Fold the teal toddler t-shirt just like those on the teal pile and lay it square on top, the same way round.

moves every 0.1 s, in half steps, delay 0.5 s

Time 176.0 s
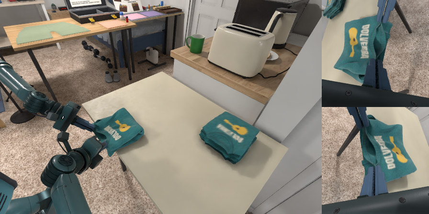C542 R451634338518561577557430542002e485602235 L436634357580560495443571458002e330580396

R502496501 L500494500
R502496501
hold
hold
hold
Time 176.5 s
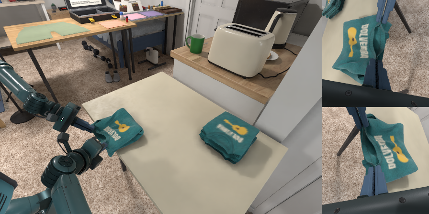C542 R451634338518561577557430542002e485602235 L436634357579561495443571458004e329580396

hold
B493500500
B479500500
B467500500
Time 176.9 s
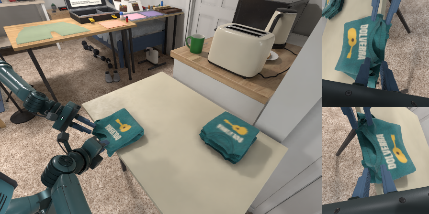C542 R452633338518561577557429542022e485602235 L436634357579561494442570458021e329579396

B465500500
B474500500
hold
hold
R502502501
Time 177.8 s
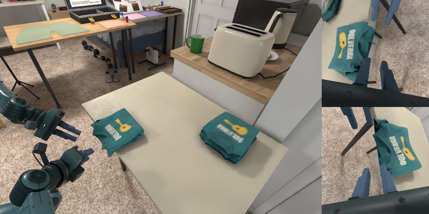C542 R441633329518561577557429542022e474601225 L425634347579561494443570458021e319579387

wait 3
R505508495506500493540 L497508512506498493540
R513514491510498486540 L492514523510498486540
R516518488511498484540 L490516528513498483540
R516516488513498485540 L490516528513498483540
R516518488513498485538 L491518526513498483535
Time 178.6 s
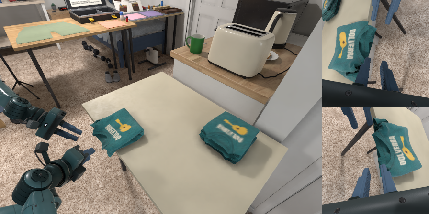C542 R441633329518561577557429542022e475602225 L425634347579561494442570458021e319579387

R513516489513498485500 L489516524513498485500e473562513
R508510494507500490500 L494508515
L498504506503498497500
R500500500
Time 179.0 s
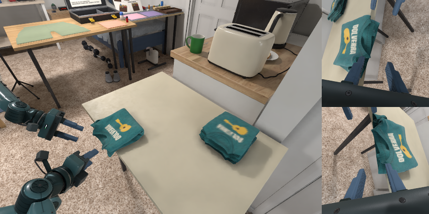C542 R444637327523552582548421537051e475607220 L424637353585552500452580464053e314589390

hold
R502500501500500500515 L502500501500502500510
R508500508503500497500 L509500507501502496500
R516502517506500493500 L517500513504500493500e505518505
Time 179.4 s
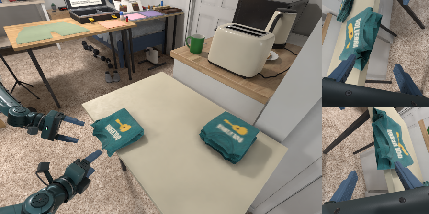C542 R446639326526545585542415532080e475610217 L422639356589545504458585468079e310597392

R519504522507500491500 L520500516507500491500e511526505
R521502522507500491500 L522498517507500491500e509526507
R521500522507498491500 L522498517507500491500e511524505
R521502522507500491500 L523500515506500493500e509522507
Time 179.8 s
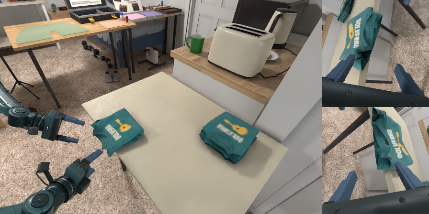C542 R447639326527545585541415532089e475611217 L423639357590544504459586469089e311597393

R516502523505500495500 L523500513504500495500e515514504
R514500525 L523500513e518512503
R516500525 L524498511e518510503
R514500525 L524500511e520510502
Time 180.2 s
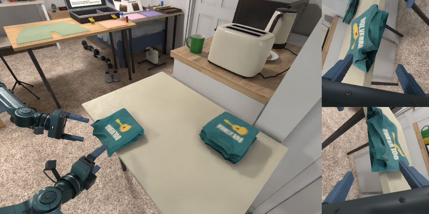C542 R451639331529539588536411528095e475613219 L428639360592538505464589472089e313603394

R514500523 L525500509e518508503
R516500523 L525500509e520508502
R516500525 L524500511
R514500523 L524500511
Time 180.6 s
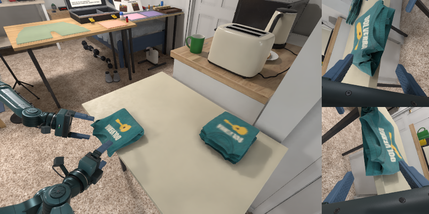C542 R455639336530536588534409526095e475614222 L433639362593536506466590474089e316605395

R506500514 L515500506
R503500505
hold
hold
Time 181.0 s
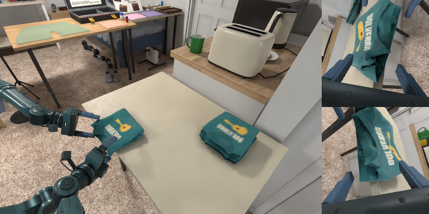C542 R458639341530536588534409526095e476614226 L438639364593536506466590474089e320607395

R499496498500500500472 L498498499502500501475
R499492498 L498494499
R499492498 L499492498
R498492499 L499494498
R498490499 L498494499
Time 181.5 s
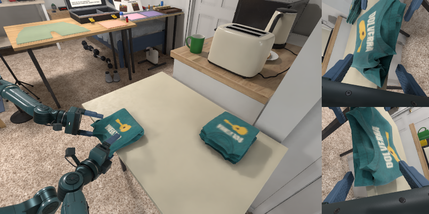C542 R459639343530536588534409526095e476614227 L440639365593536506466590474089e322607395

R498490499498500499475 L498492499500498500477
R499492498 L496492499
R497492497500500500500 L497492497
R499492498 L498494499
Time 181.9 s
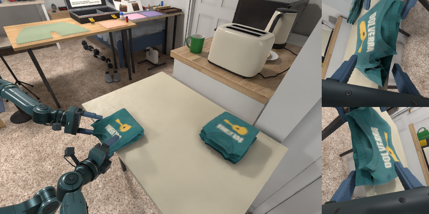C542 R459638343530536588534409526068e476613227 L440638365593536506466591475065e322606395

R498492499 L499492498
R498490499 L498492499
R498492499500500500490 L498492499500500500490
R499498498500500500490e498492501 L499498498500500500478
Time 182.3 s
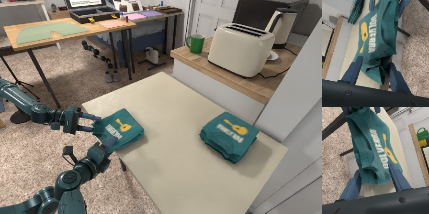C542 R458636342530537588534410526045e476612227 L439636365593536507466591474042e321605395

R499504498500500500490 L499504498
R498504499500500500490 L499506498
R498504499 L498504499
R498506499500500500497 L496506499
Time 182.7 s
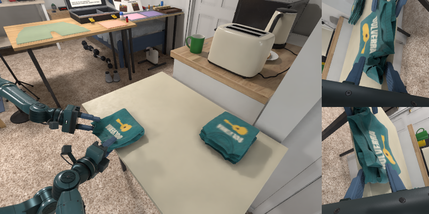C542 R458634342530536588534409526041e476611227 L439634364593536507466591474041e321604395

R499506498500500500490 L496506499500500500490
R499506498500500500490 L499506498500500500490
R498506499500500500494 L500506500500500500494
R498504499500500500495 L500504500500500500495
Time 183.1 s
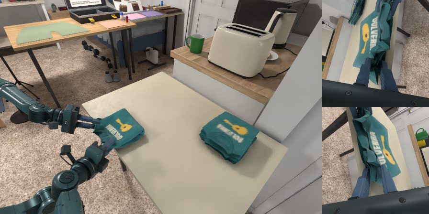C542 R458635342530536588534409526022e476611227 L439635364593536507466591474020e321605395

R498504499 L498502499
R499504498 L499504498
R498504499
R500504500 L500504500500500500490
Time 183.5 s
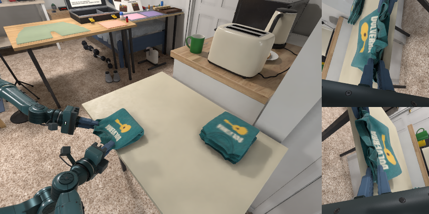C542 R457636341530536588534409526008e476611227 L438636364593536507466591474006e321606395

hold
hold
hold
R502488501 L500486500
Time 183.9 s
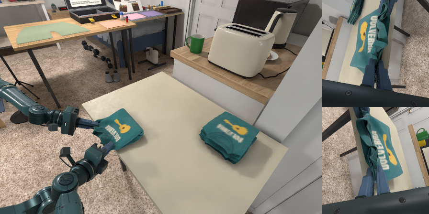C542 R457637341530536588533409526007e476612227 L438637363593536507466591474005e321607395

R503474503498500501500 L501470502498500501500
R503464503497500503500 L503464503
R501464502497500503500 L505466504497502503500
R503466503 L504466501
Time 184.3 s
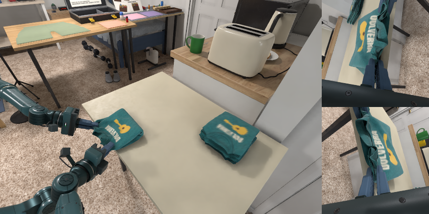C542 R457637341530536588533409526007e476612227 L438637363593536507466591474005e321607395

R505466504499500502500 L503464503
R509464507499500504500 L508464508498500501500e502466492
R512462510497500503500 L511462511497500503500e505462491
R513462512497500503500 L514460510
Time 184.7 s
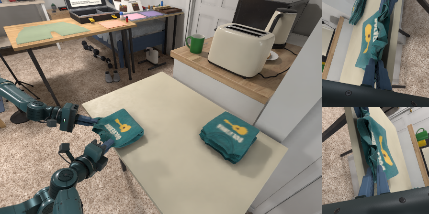C542 R457631342529538588535410527007e475608227 L438631364592538506465590473005e320602394

R515460513 L515462513499500504500
R515460513499500502500 L515462514497500503500
R515462513497500503500e493472509 L513462512
R515462514e493470509 L513462512498500501500
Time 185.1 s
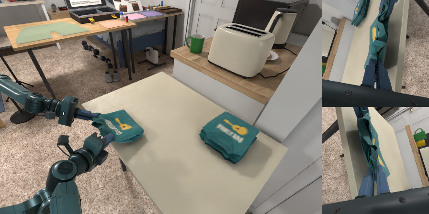C542 R459623343529540587537412529007e475603227 L440623366592539505463589472005e320595393

R515462513497502503500 L515462513
R517466515 L519464516498500501500
R520466518499500502500 L520464518499498504500
R524464519499498502500 L520464518
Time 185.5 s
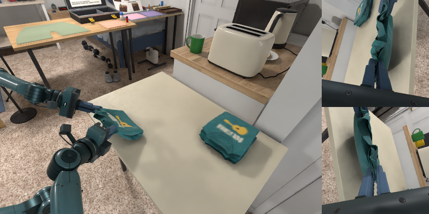C542 R462615346528542587539413530007e474598228 L443615368591542504461587470005e322590391

R524464519499498502500 L520464516499500502500e517480490
R522464519499498502500 L521466520498500501500e517482490
R522466519 L521466520498498501500
R522464519498500501500 L521464520
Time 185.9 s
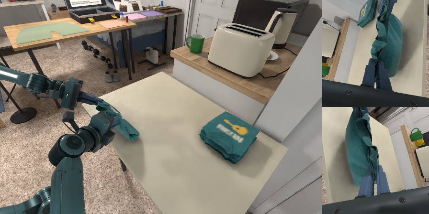C542 R466608349527544586540414531007e473594231 L447607372590543504460586469005e325585389

R522466519498500501500 L520464518499498502500
R523464515499498502500 L521464514
R525462513 L522462512500496500500
R524460511500496500500 L520462510
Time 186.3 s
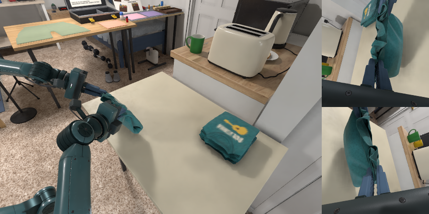C542 R471600353526544586541414532007e472591234 L452600375589545504459585468005e328582387

R522460510 L520460510500496500500
R524460511500498500500 L520460510
R520464510500498500500 L518464509500496500500
R513478506500498500500 L511478505
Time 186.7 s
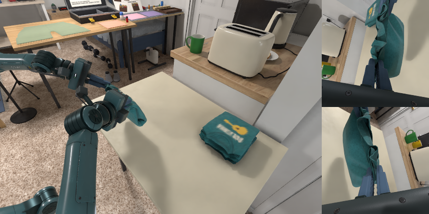C542 R476592357524545586542415533007e471588238 L456592378589546506459585467005e334580386

hold
R502500501 L499498502
hold
hold
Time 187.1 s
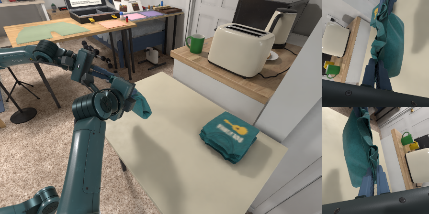C542 R481584359522546586541415534007e470587242 L461584381589546508459585466005e339577383

L500500500
hold
hold
hold
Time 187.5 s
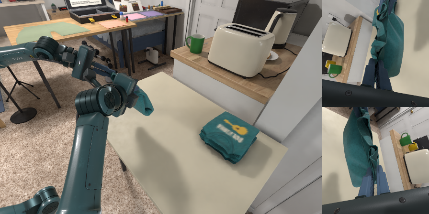C542 R481583359522546586540415535007e470586242 L461583381589546508460585466005e339577383

hold
hold
hold
hold
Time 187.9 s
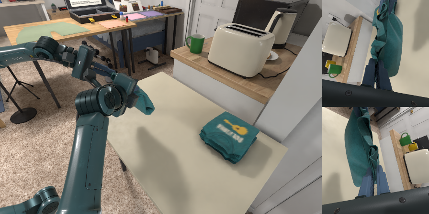C542 R481583359522546586540415535007e470586242 L461583381589546508460585466005e339577383

hold
hold
hold
hold
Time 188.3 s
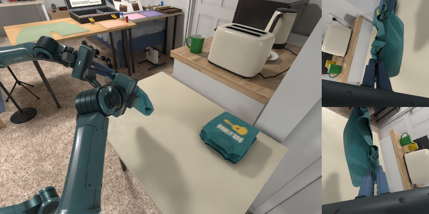C542 R481583359522546586540415534007e470586242 L461583381589546508460585466005e339577383

hold
hold
hold
hold
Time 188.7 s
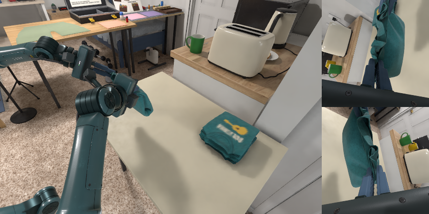C542 R481583359522546586540415534007e470586242 L461583381589546508460585466005e339577383

hold
hold
hold
hold
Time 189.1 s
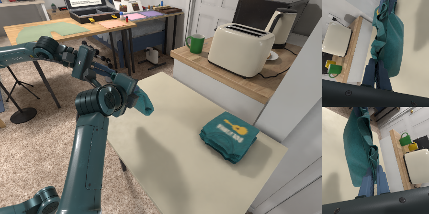C542 R481583359522546586540415534007e470586242 L461583381589546508460585466005e339577383

hold
B502497500
B505493500
B508489500
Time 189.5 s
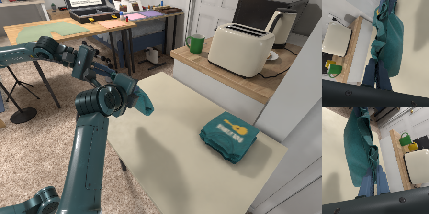C542 R481583359522546586540415534007e470586242 L461583381589546508460585466005e339577383

B511485500
B513482500
B516478500
B518475500
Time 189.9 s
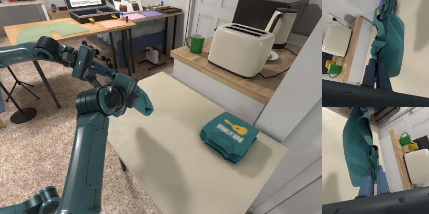C542 R483583359522546586540415534007e471586242 L462582380589545508460585466005e341577383

B520472500
B522469500
B523467500
B525465500
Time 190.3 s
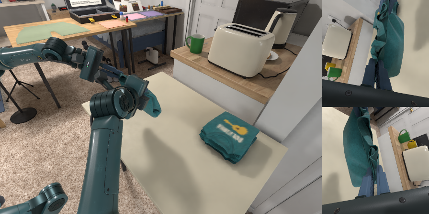C542 R492583357522546586540415535007e480586240 L471583378589545508460585466005e350577381

B526463500
B527462500
B527461499
B528461499
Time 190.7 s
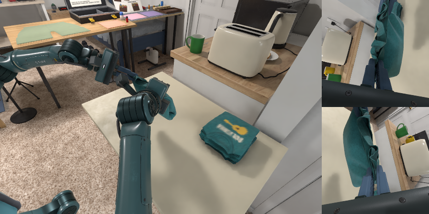C542 R507583353522546586540415535007e495586236 L487583374589546508460585466005e365577377

B528461500
B528461500
B527462500
B526464500
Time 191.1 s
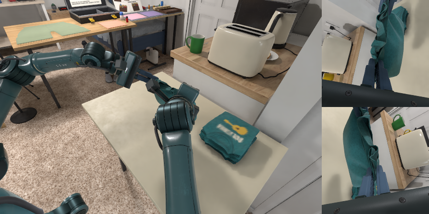C542 R527583348522546586540415534007e515586232 L506583370589546508460585466005e385577372

B524465500
B523467500
B522470500
B520473500
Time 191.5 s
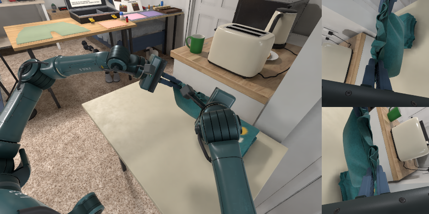C542 R547583344522546586540415534007e534586227 L526583365589546508460585466005e405577368

B517475500
B515478500
B513482500
B510486500
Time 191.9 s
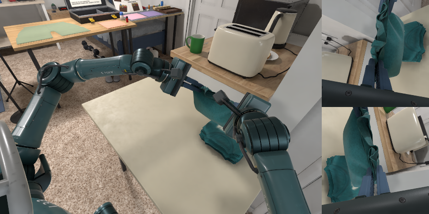C542 R563583340522546586540415534007e551586223 L543583361589546508460585466005e421577363

B507490500
B504494500
hold
hold
